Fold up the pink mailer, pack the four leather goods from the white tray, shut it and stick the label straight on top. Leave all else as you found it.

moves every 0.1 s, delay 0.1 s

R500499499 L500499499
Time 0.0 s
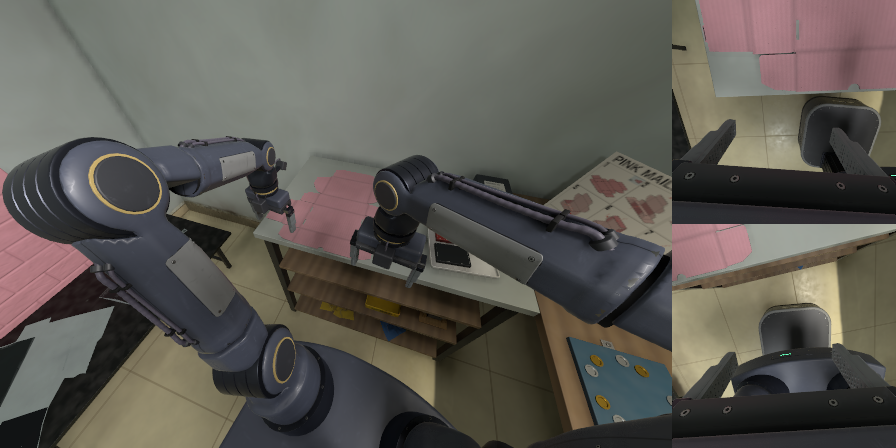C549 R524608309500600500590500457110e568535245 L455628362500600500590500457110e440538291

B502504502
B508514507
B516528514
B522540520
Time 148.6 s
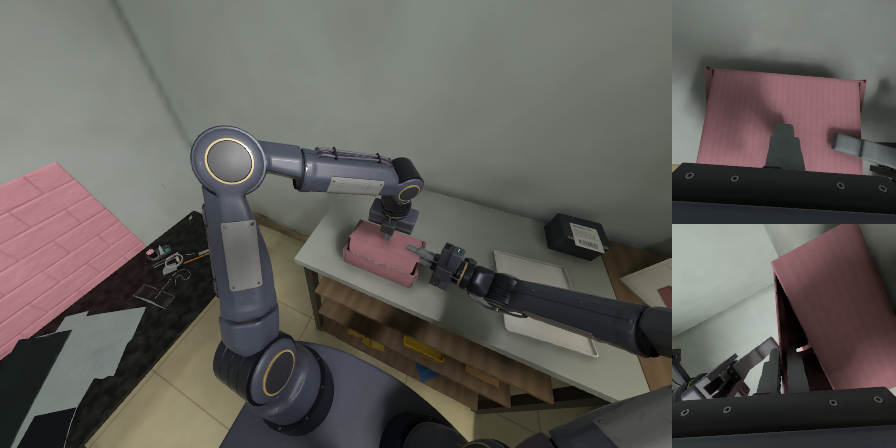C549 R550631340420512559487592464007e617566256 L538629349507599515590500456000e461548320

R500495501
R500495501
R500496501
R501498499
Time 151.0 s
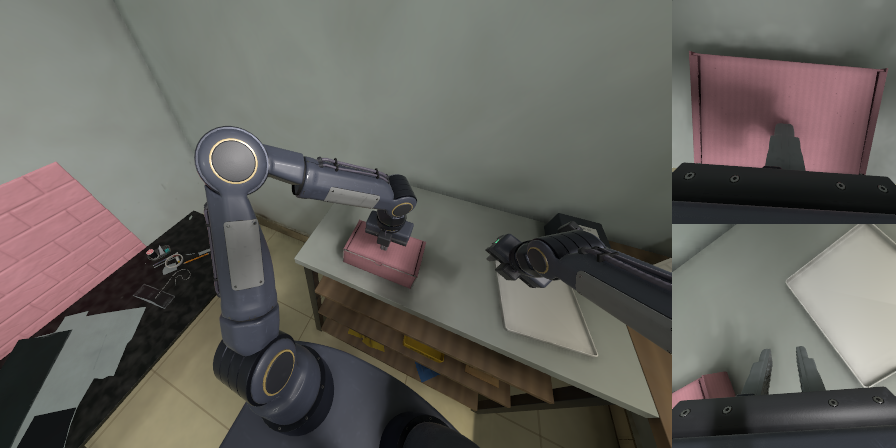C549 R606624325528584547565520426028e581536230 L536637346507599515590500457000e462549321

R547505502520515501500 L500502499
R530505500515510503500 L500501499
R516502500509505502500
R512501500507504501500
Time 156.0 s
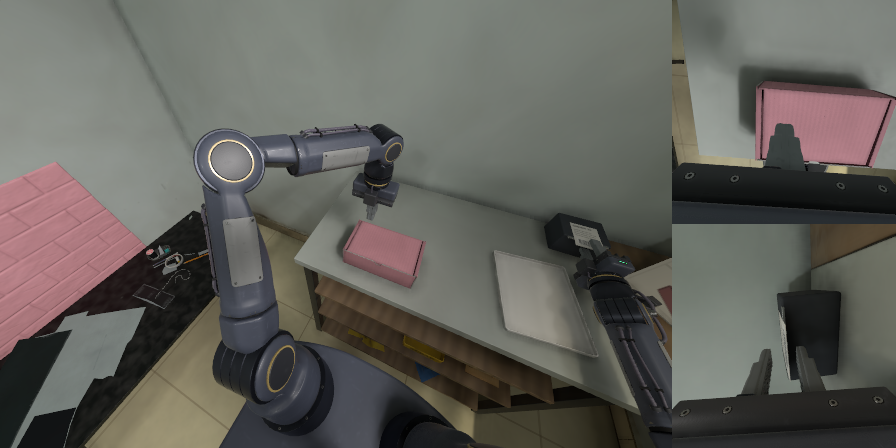C549 R688636348543509590496600492028e638632220 L526622362500600501590500457000e458552324

hold
hold
R499498499500500500495
hold
hold
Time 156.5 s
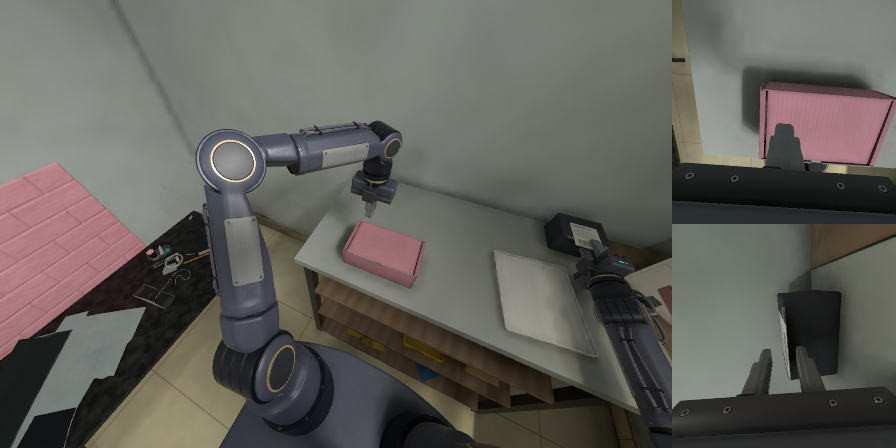C549 R688636347544509590496600492028e638632220 L525621364500600499590500457000e458552324

R499499500
R499499500500500500495
hold
R499499499500500500495
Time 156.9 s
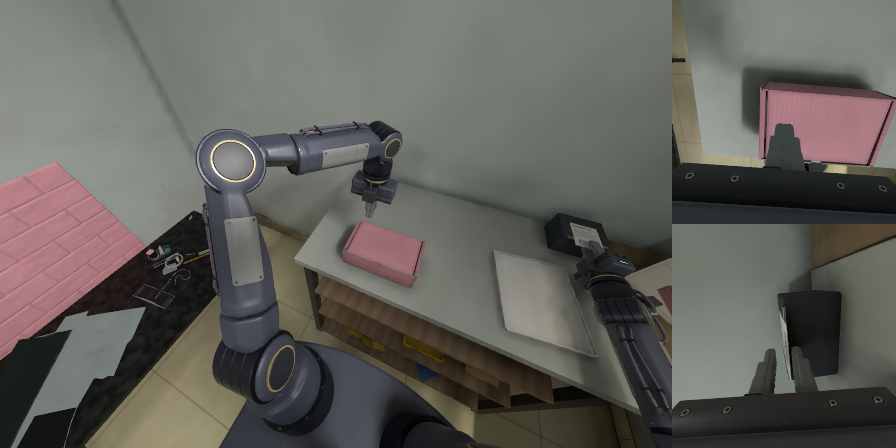C549 R688636347544509590496600492018e638632220 L525621364499600499590500457000e458552324

hold
R499499500500500500496
hold
R499498500500500500497
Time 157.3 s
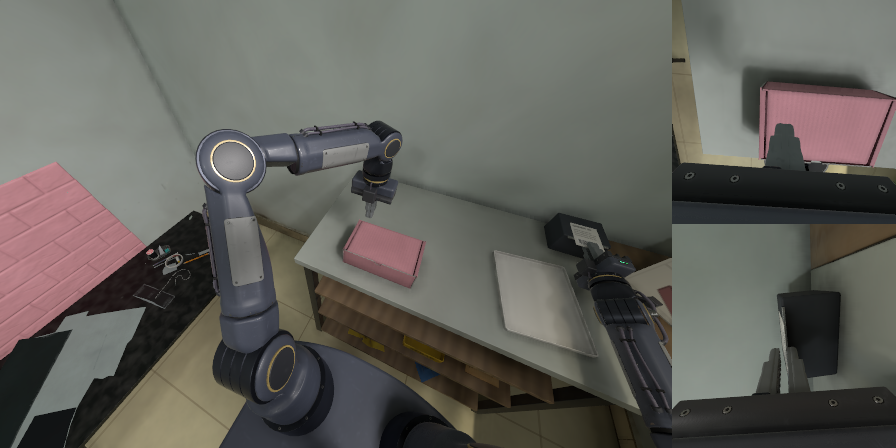C549 R688636347544510590496600491007e638632220 L525621364499600499590500457000e458552324

hold
R499497498
R496490494e500498495
R493480488e500495489
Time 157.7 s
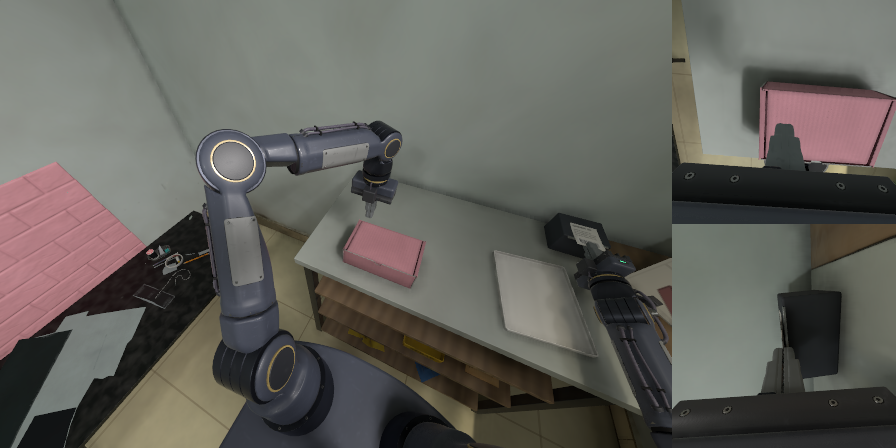C549 R688636347543510590496600491000e638632220 L525621364499600499590500457000e458552324

R486475475499500500500
R479476466
R467481467499500500500
R456486476499500501500e493504473
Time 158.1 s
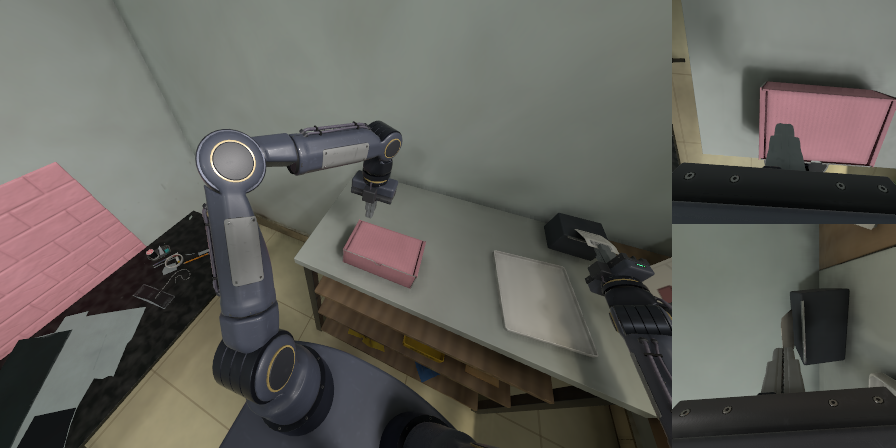C549 R683627338544511589495599490000e637628210 L525621364499600499590500457000e458552324

R446491487498500501500e494511485
R443495495e496516497
R442497499499499501500e496524506
R442498500499499501500e496530514
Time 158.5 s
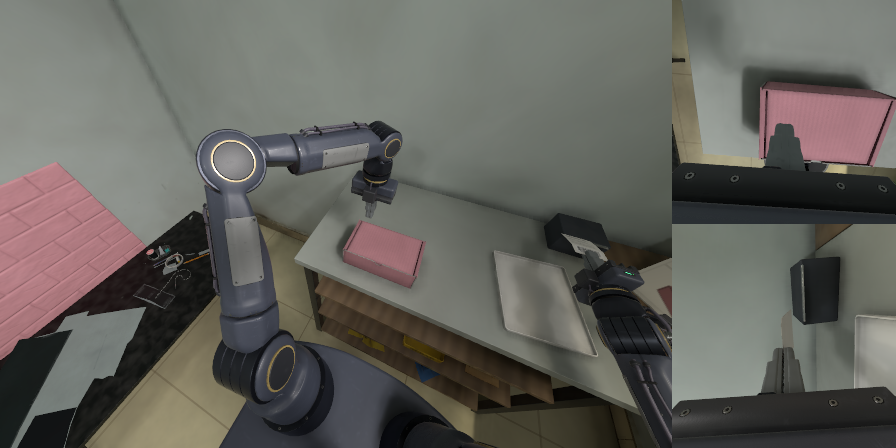C549 R663623331544513589494599488000e635633203 L525621364500600499590500457000e458552324

R442497500498500500500e498526519
R441498500498500500500e500518523
R440497500499500501500e503509525
R442498500499500501500e504505530
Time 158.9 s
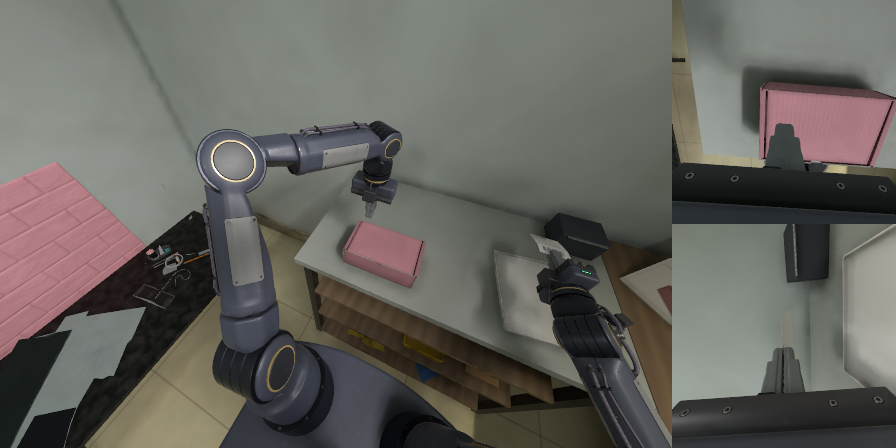C549 R642623331543515589494599486000e634643210 L525621364499600499590500457000e458552324

R443498499498500501500
R444498500e508485540
R447498500e515447535
R456498499499500500500e513433533
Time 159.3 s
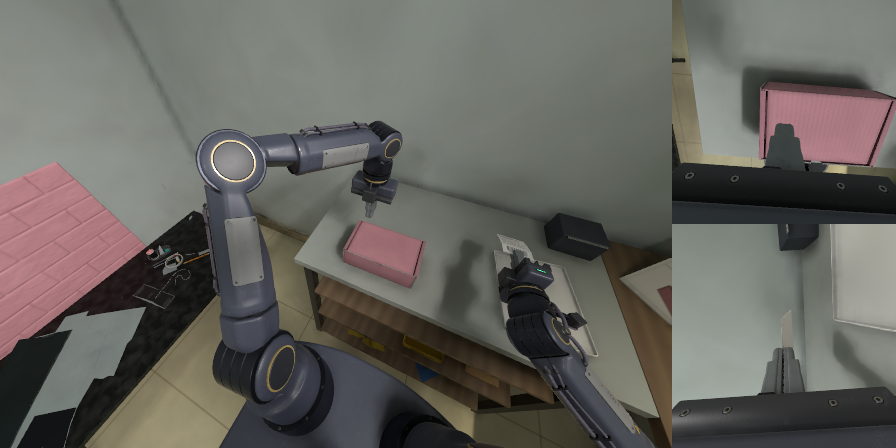C549 R614622331543518589492598484000e636642224 L525621364499600499590500457000e458552324

R457498499498500501500e505454542
R451499499e494481560
R446498500498500501500e484493574
R443499500e474500581
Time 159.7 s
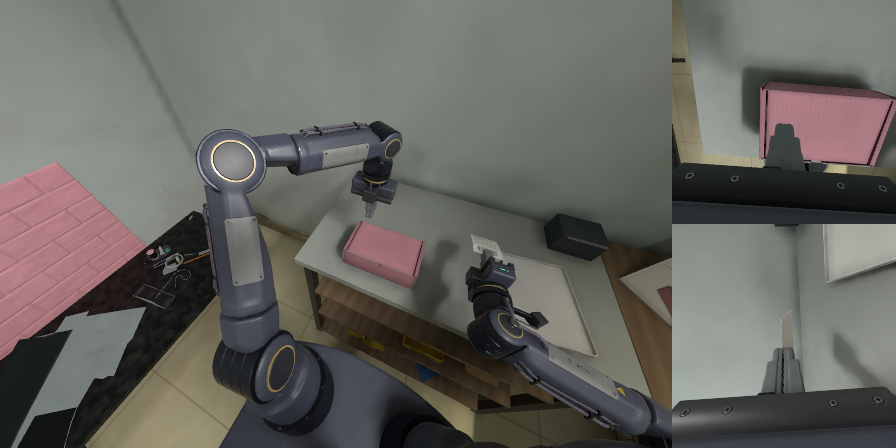C549 R595622331543519588491598483000e638623243 L525621364500600500590500457000e458552324

R442497500498500501500e461505584
R459498499498500501500e467505558
R482498499e483501525
Re498500503
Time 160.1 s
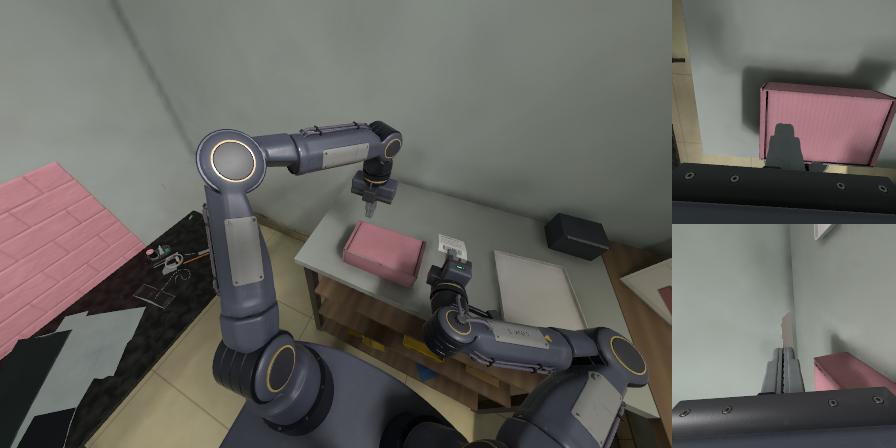C549 R575621331542522588490598480000e625624274 L525621364500600499590500457000e459552324

R500500499
hold
hold
hold
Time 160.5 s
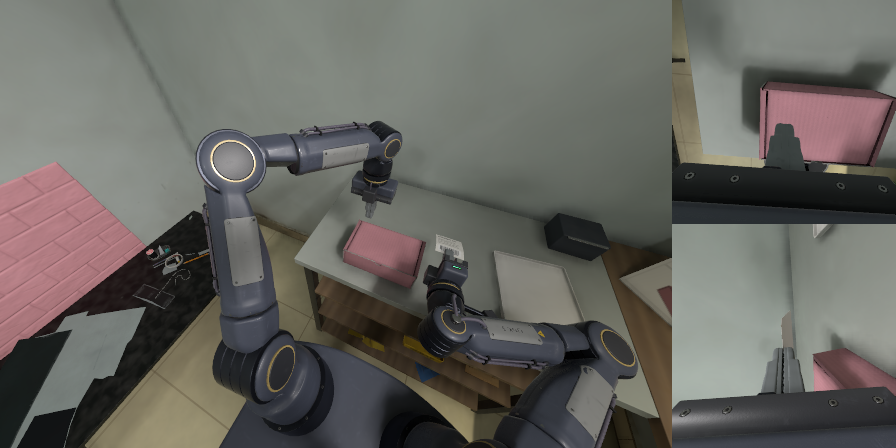C549 R573621331542523588490597480000e624624275 L525621364500600499590500457000e458552324

R500499499
R501499499
R501500498
hold
hold
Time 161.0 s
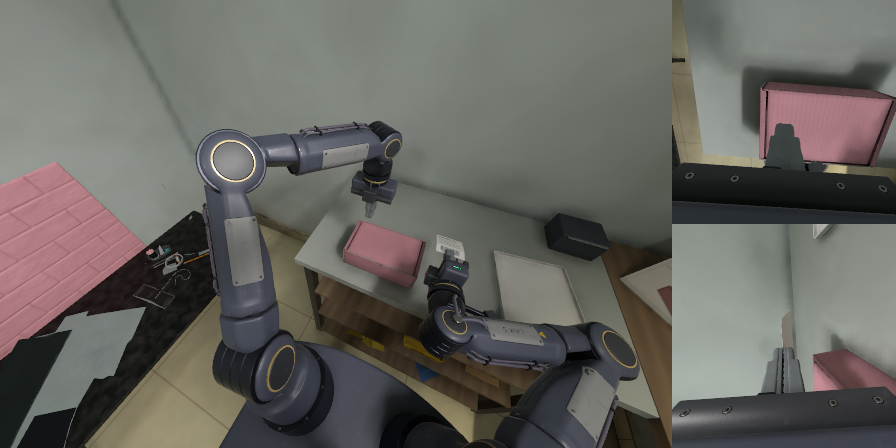C549 R573621330542523588490597480000e624624274 L525621364500600499590500457000e458552324

hold
B498505495
B493515483
B488529468
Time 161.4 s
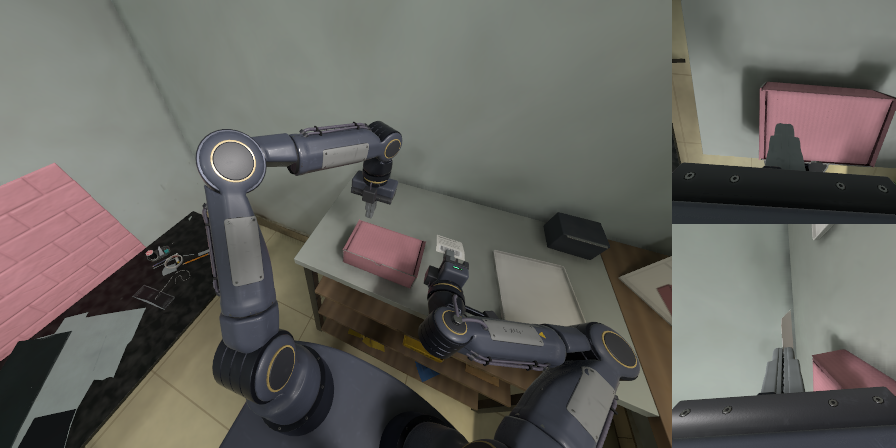C549 R573622330542523588490597480000e624624275 L525621364499600499590500457000e458552324

R497498499500500499500 B483541454
B480550446
B479555440
B478558436
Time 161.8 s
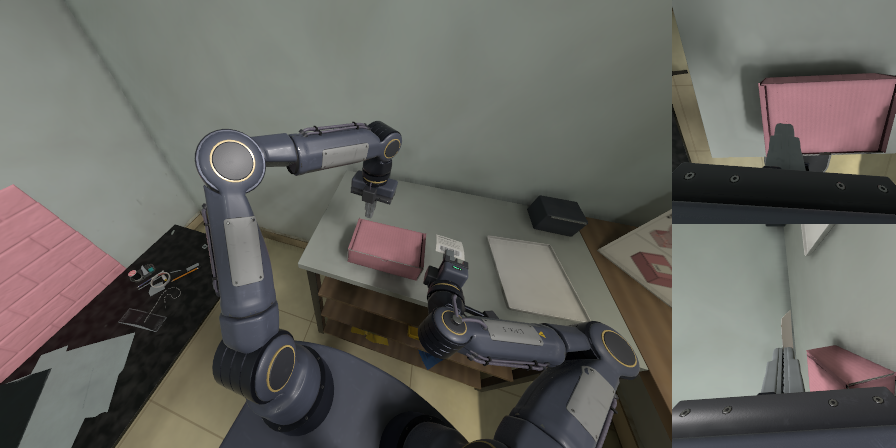C549 R573621330542523588491597480000e626623278 L525621364499600499590500457000e459552323

B479554440
B481547448
B485538457
B490524472
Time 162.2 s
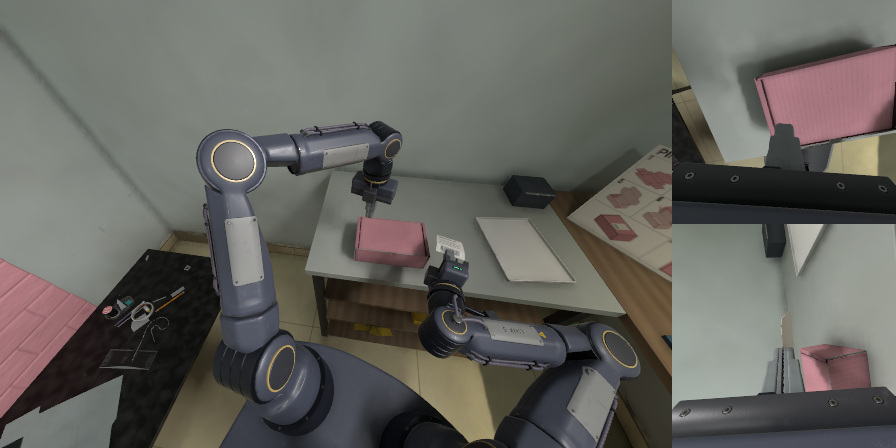C549 R573621330542522588491597480000e627624276 L525621364500600499590500457000e460552324

B495511487
hold
hold
hold
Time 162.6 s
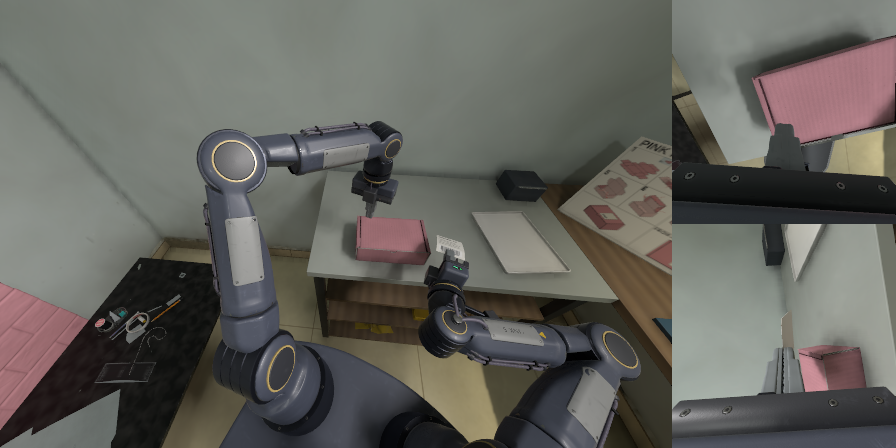C549 R573621330542523588491597479000e624624274 L525621364500600499590500457000e459552324

hold
R491492506500497500500 L500490501500497500500
R482484514500493500500 L501481503500493500500
R474476521499490500500 L502473505500490500500
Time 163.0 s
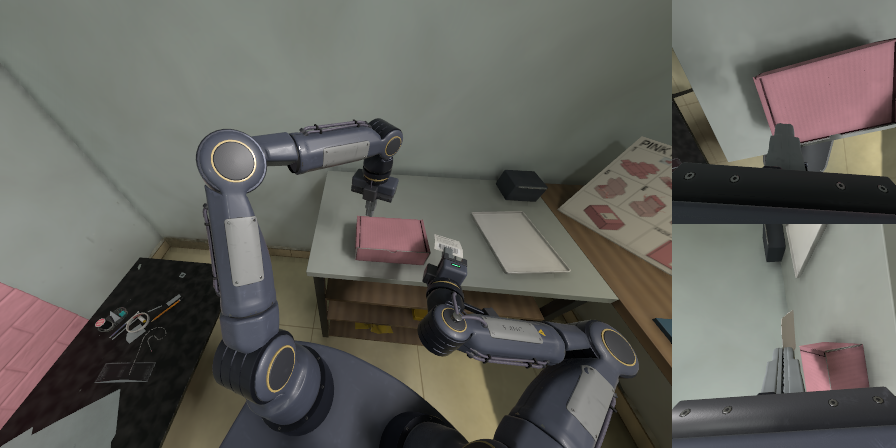C549 R571619332540523589491597479000e624623275 L525619364500600499591500459000e459552324

R469471525499488500500 L502468506500488500500
R466470527500487500500 L502465507501487500500
R465470527500487501500 L503465507501487500500
R467470526500487501500 L503467506500488500500
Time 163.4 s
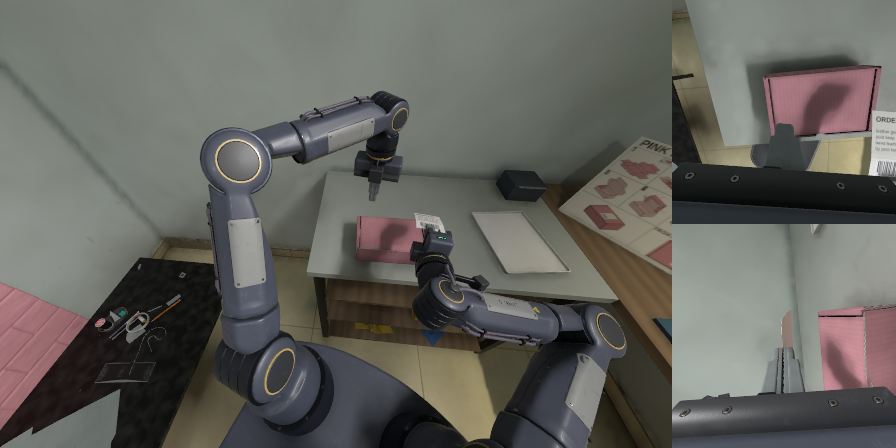C549 R558608343524524594495597477000e619617282 L526605367500600500597500476000e462550322

R471474523500488500500e487492512 L502473505500490500500
R479481517500491500500 L501479504501492500500
R485486511501494500500 L500484502501494500500
R492493504501497500500 L500492501
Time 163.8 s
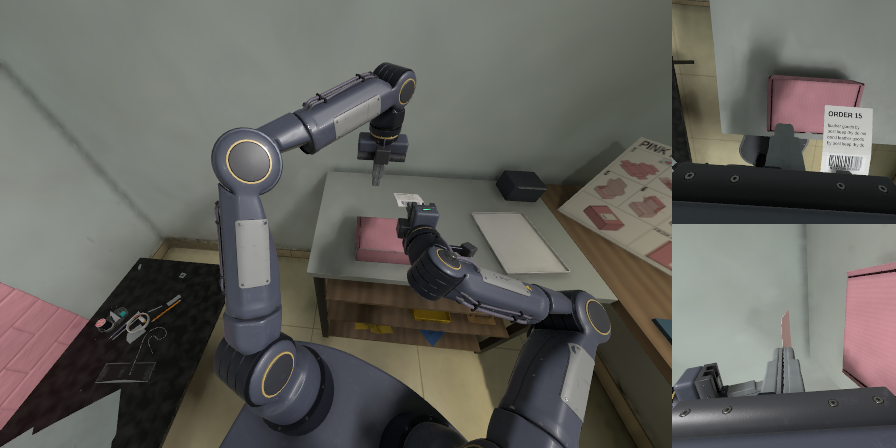C549 R547599352510525596498597475000e614613287 L527595370500600500600500490000e466550322

hold
R500499499
hold
hold
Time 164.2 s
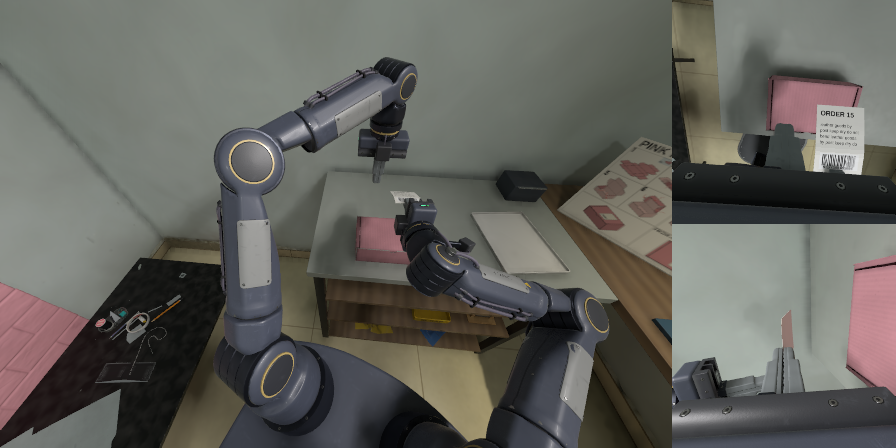C549 R546598353508524597498597476000e613612288 L527594370500600500600500491000e467550322

hold
R500502499e500503500 L500501499e500506503
R500507499e500509500 L500506499e500511503
R500514499e500516500 L499514499e501517501
R500520499e500521500 L500521498e501521500
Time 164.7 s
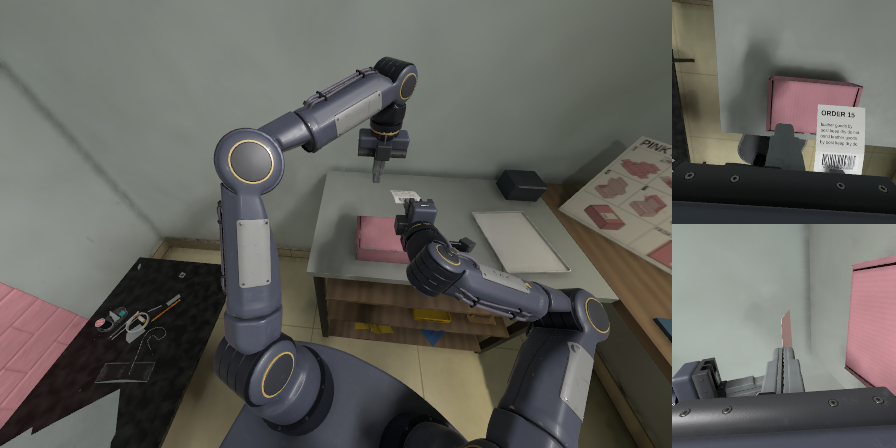C549 R546598353508524597498597476000e613612288 L527594370500600500600500491000e467551323

R500525499e501525499 L500526498e500523501
R499526499e501525499 L500525499e500523501
R499525499e500524500 L500523499e500523501
R500520499e500521500 L500520499e501522501
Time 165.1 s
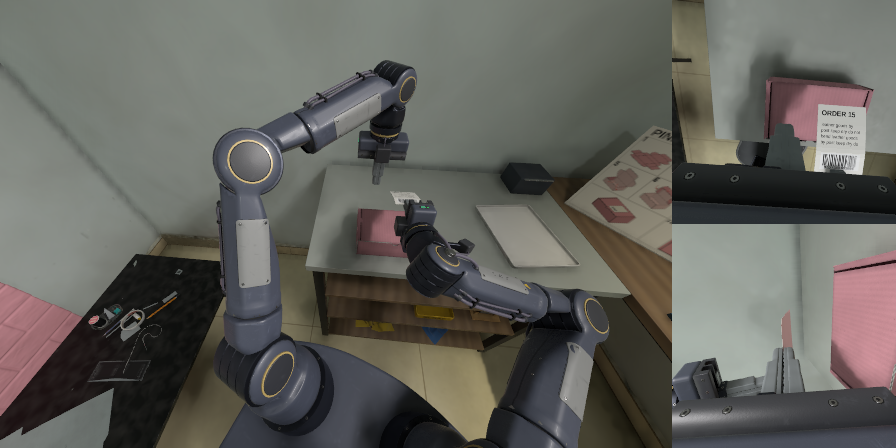C549 R546599353508524597498597476000e613613288 L527595370500600500600500491000e466551323

R500519499e500521500 L499520499e501522501
R500520499e500522500 L499521499e501522501
R500520499e500522500 L500520499e501522501
R500520499e500522500 L500520499e501522501
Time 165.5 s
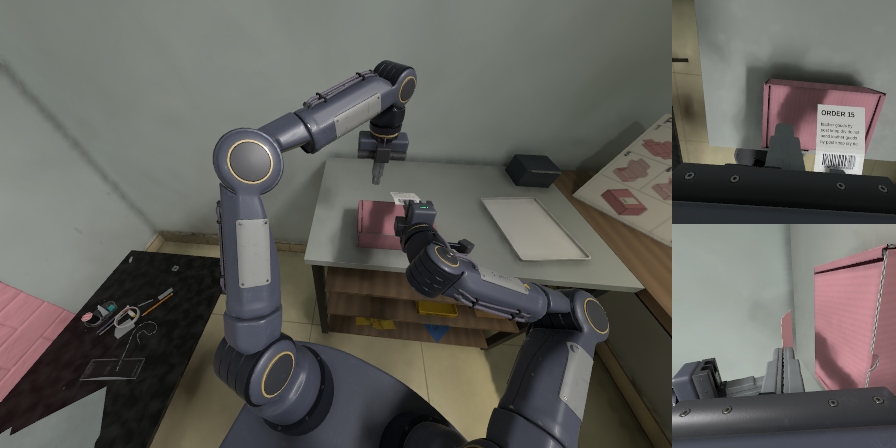C549 R546599353508524597498597476000e613613288 L527595370500600500600500491000e466551323

R500515499e500518500 L500515499e502521501
R499509499e499512501 L500509499e503517500
hold
L500499499
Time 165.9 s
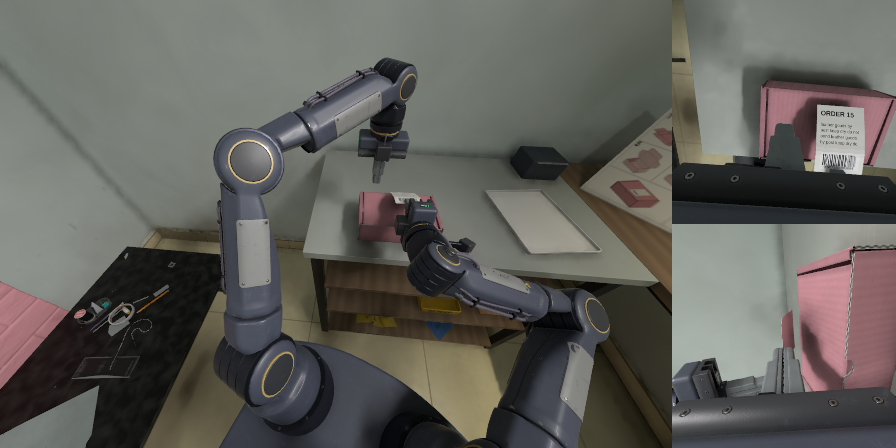C549 R546598353508524597498597476000e613613288 L527594370500600500600500491000e467551323

R500499499
hold
hold
R500503499
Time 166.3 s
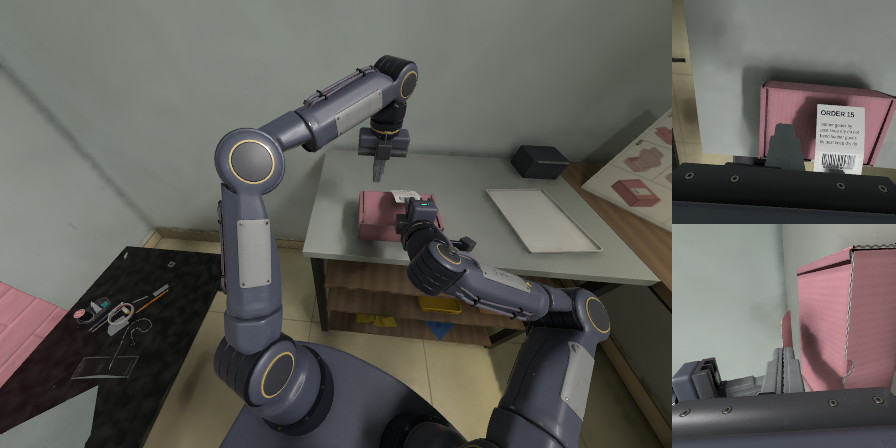C549 R546597353508524597498597476000e613612288 L527593370500600500600500491000e467551323

R500507499500501500500
R499509500 L509504499
R499509500500501500500 L523511500
R500508499 L536518501501500500500
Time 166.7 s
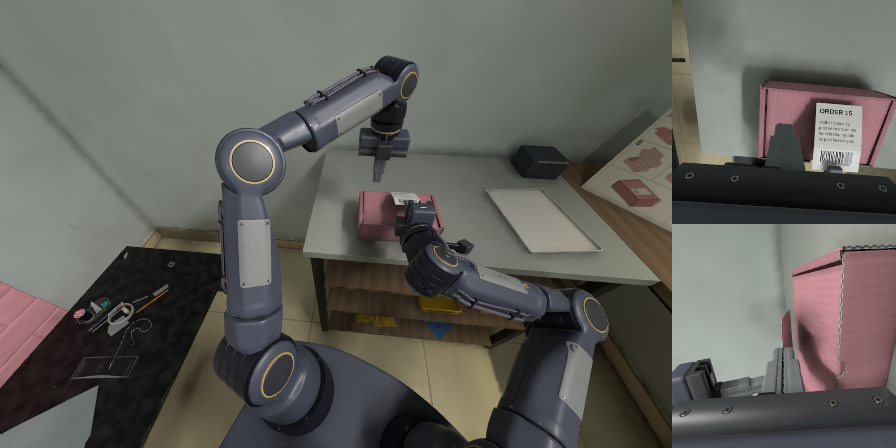C549 R546599353509524597498597476000e613613288 L528594370500600500600500491000e468551323

R500507499 L544521501502500499500
R500505499 L538523500
R500504499 L524524500
R499503499 L509522500501500500500
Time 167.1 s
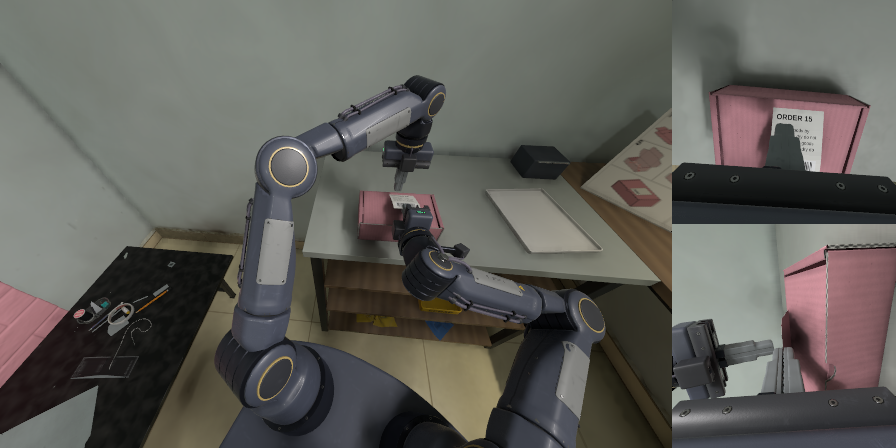C549 R546603353510524597498597476000e613615288 L545603371500600502600500491000e480556327

L502519499
L500513499
hold
L499503500
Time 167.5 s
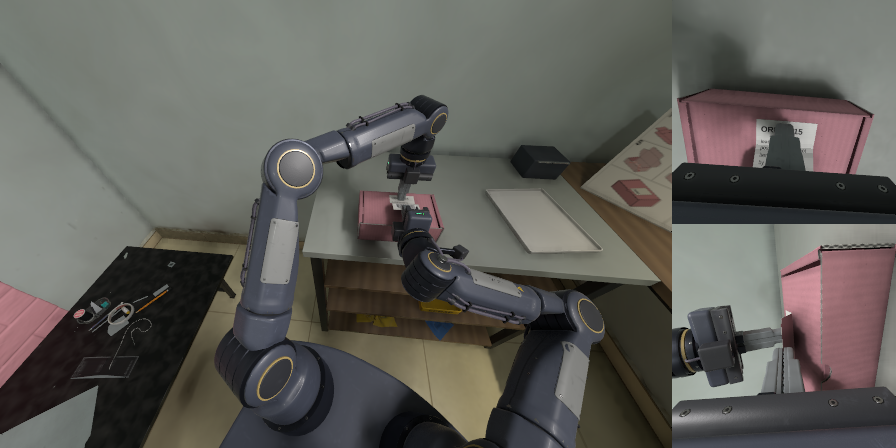C549 R546604353510524597498597476000e613615288 L547610371500600502600500491000e481558328

hold
R500499499500500500514
hold
hold
hold
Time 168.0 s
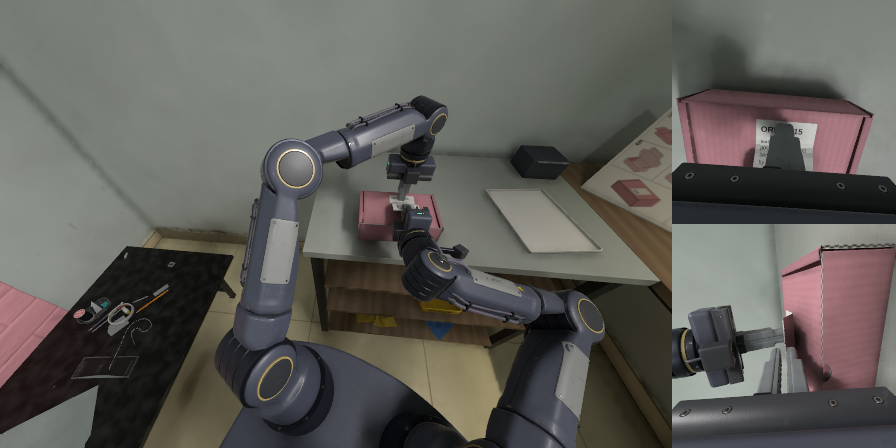C549 R546604353510524597498597476013e613615288 L547611371500600503600500491000e481557328

hold
R498500491499499500500
R497501477498498500500
R495504471495494500500
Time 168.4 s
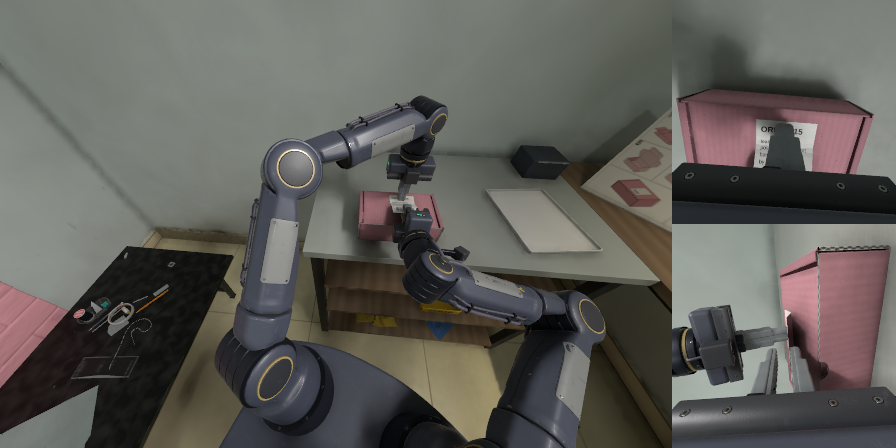C549 R545604351509525596498597475014e613615288 L547611371500600503600500491000e481557328

R494509477491489500500
R495513484489487500500e513513487
R495514487488486499500e511515488
R496514491488485498500e512512486
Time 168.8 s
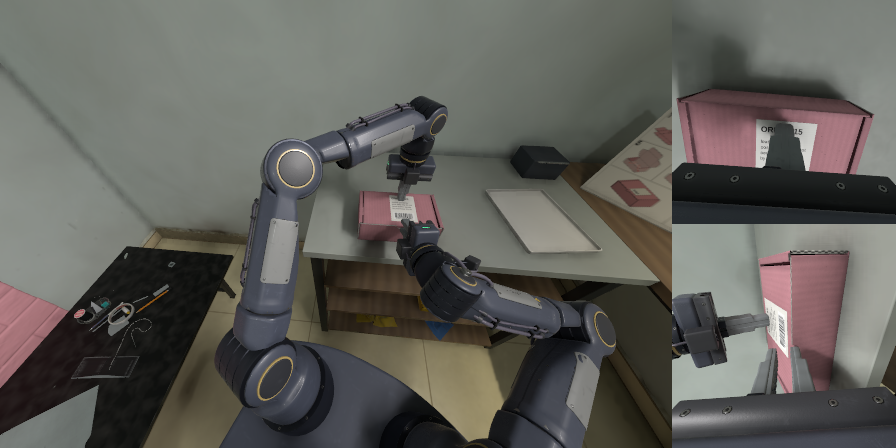C549 R543608342494537593503593463014e617618284 L547611371500600503600500491000e481558328

R499515495488485498500e512513485
R501515497489485498500
R501515498489485497500
R501514500490486497500
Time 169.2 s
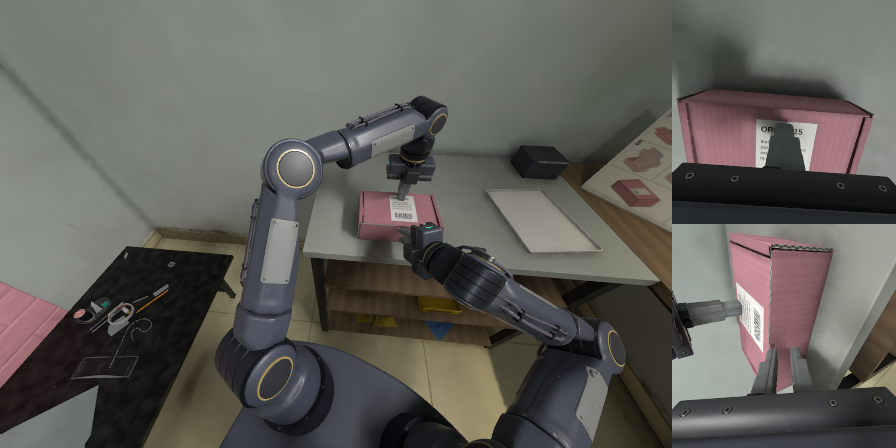C549 R543614340479551583514586451014e622623278 L547611371500600503600500491000e481557328

R501514502491488498500
R501510502494492499500
hold
R500501500
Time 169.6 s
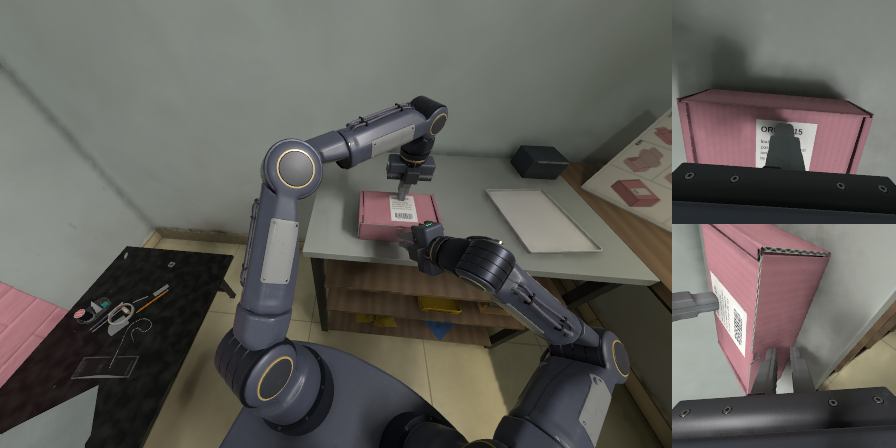C549 R544620340467562571526579444014e624626275 L547611371500600503600500491000e480557328

hold
hold
hold
L499503495
L498504489
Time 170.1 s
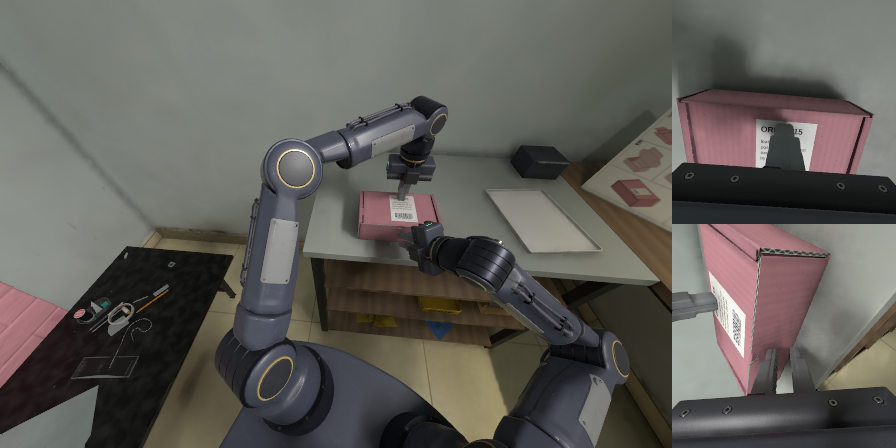C549 R544620341467562571526579444014e624626275 L547611371500600503600500491000e481557328

L497504479
R500499500 L497504470e487492494
L497505465
L497505466
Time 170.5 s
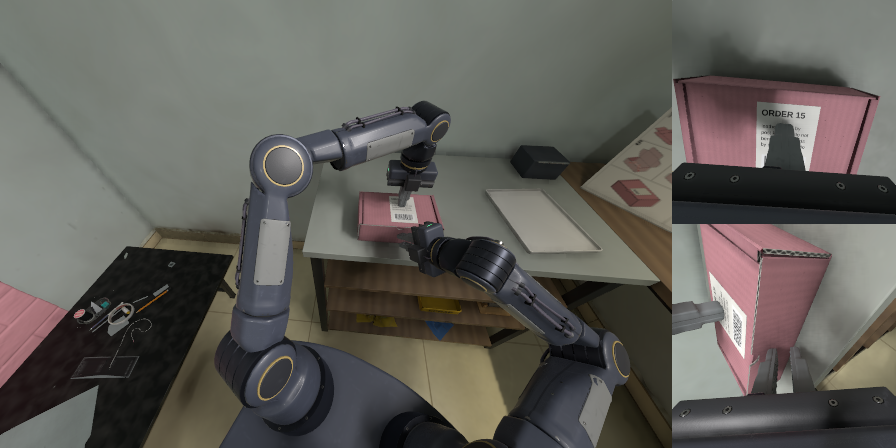C549 R544620340467562571526579444014e624626275 L547611363501600504600500491000e477554326

L497505467
L497504470
L497504476
L498503484
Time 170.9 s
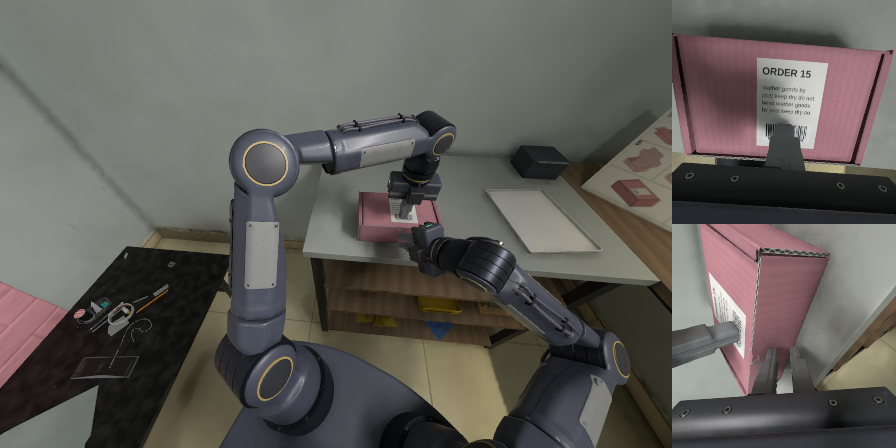C549 R544620340467562571526579444014e624626275 L546611352500600504600500491000e473550322

L499499492
L499494501
L497491523
L493493542
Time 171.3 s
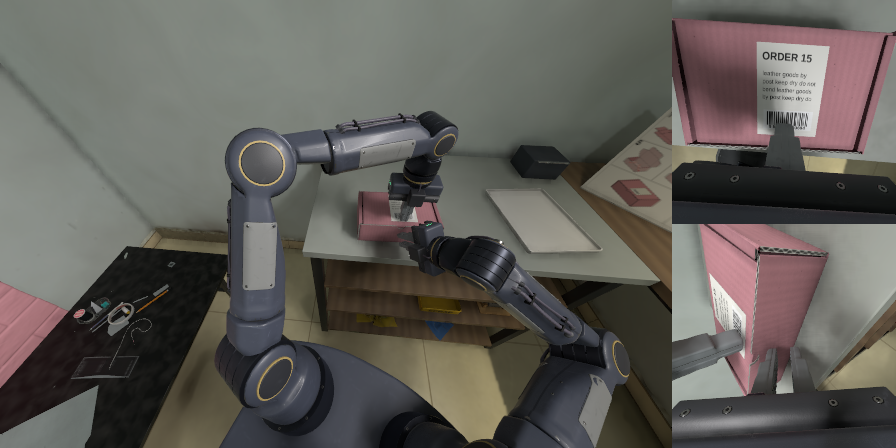C549 R544620340467562571526579444014e624626275 L545610351500600503600500491000e472549321

L490499551
L490503546
L494506527
L497507508
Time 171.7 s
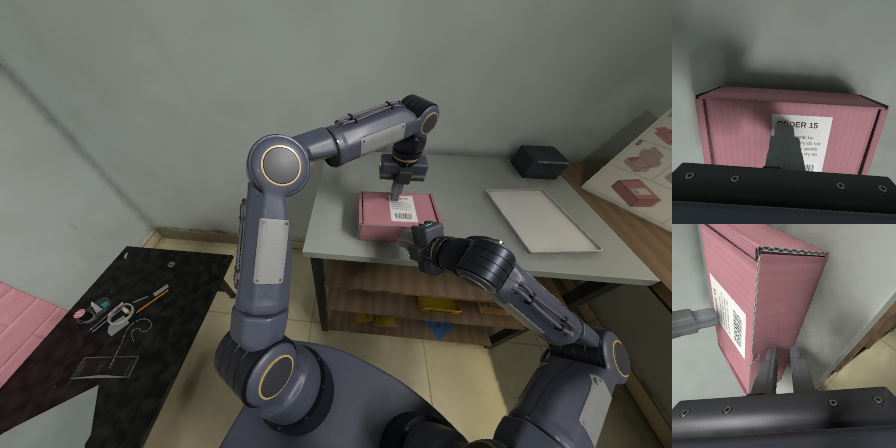C549 R544620340467562571526579444014e624626275 L542610371500600502600500491000e475555327

L499504494
L498504487
L498505477e490495496
L497505469
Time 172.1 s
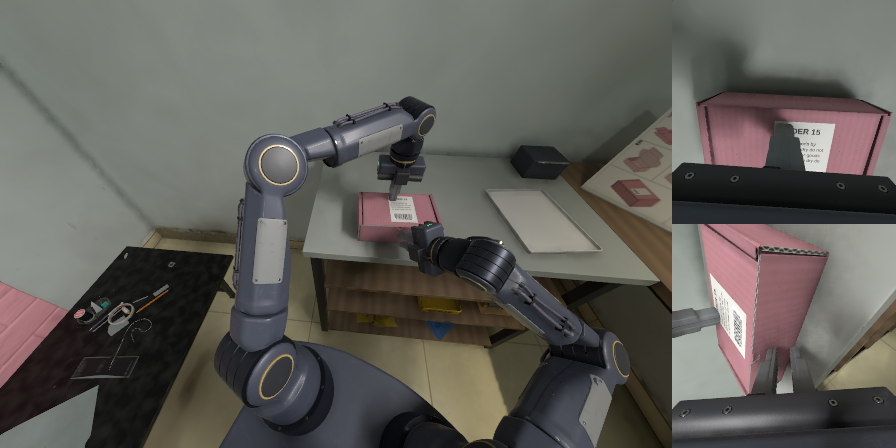C549 R544620340467562571526579444014e624626275 L541611370501600503600500491000e474555327

L498505465
L498505464
L498505465
L498505469
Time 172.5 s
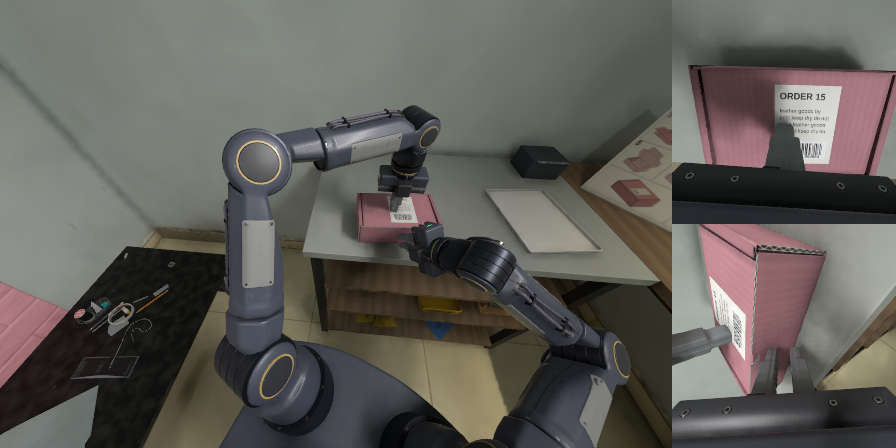C549 R544620340467562571526579444014e624626275 L540611358500600504600500491000e470551323

L499505476
L499504482
L499499490
L502494500
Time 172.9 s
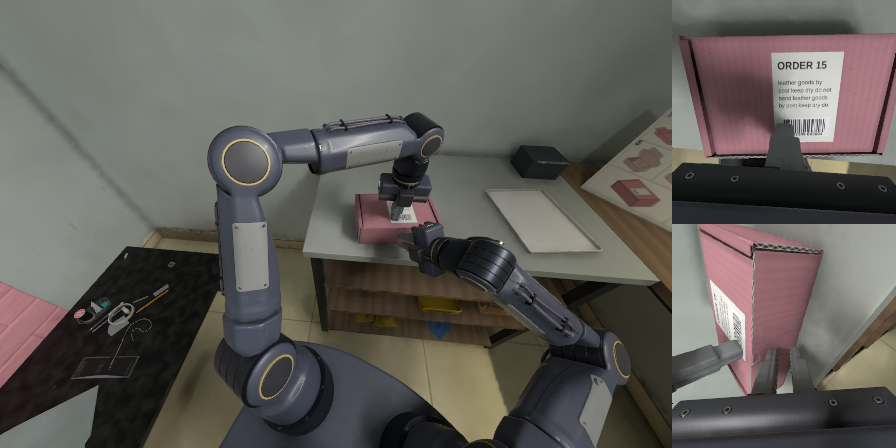C549 R544620340467562571526579444014e624626275 L540611351500600503600500491000e467548319

L513492521
L525493538
L531499546
L529503541
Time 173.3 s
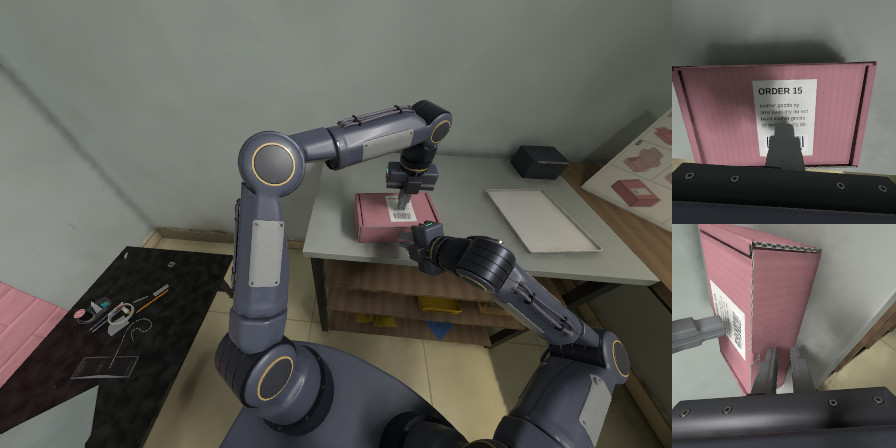C549 R544620340467562571526579444014e624626275 L547609362500600502600500491000e474552324

L518507525
L506507507
L500504494
L499504487e492498500
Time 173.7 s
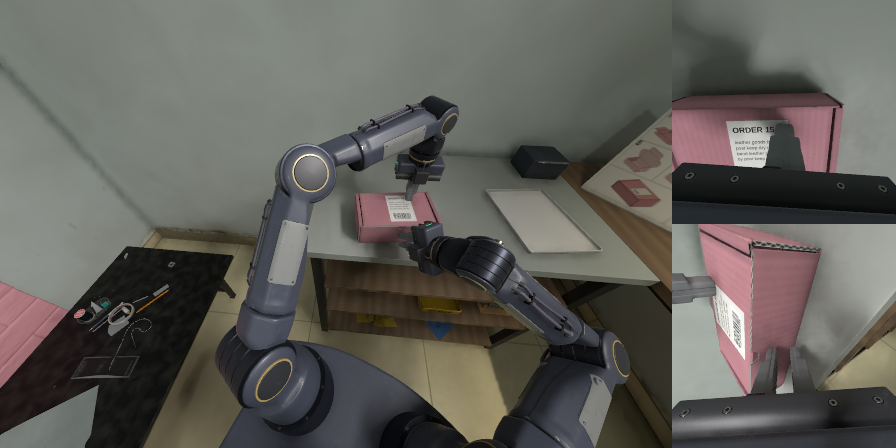C549 R544620340467562571526579444014e624626275 L553611371500600503600500491000e486560329

L498504478
L497505470
L496505465
L496505465
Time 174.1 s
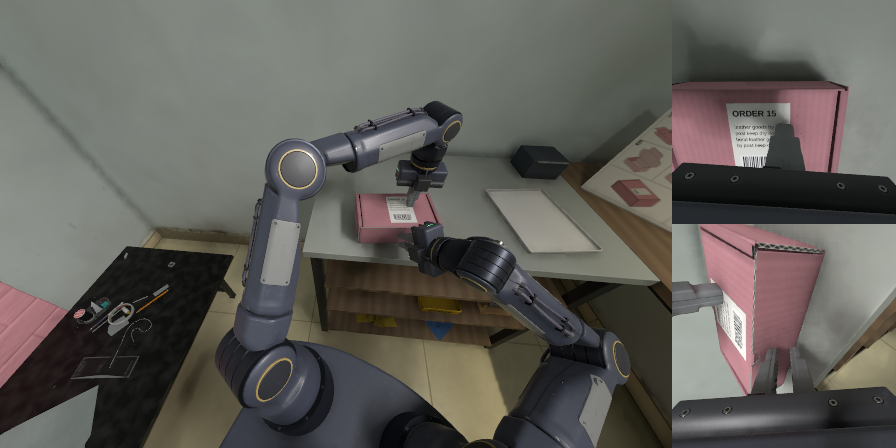C549 R543620340467562571526579444014e624626275 L552611363500600504600500491000e482557327

L496505467
L497505470
L498505475
L499504482
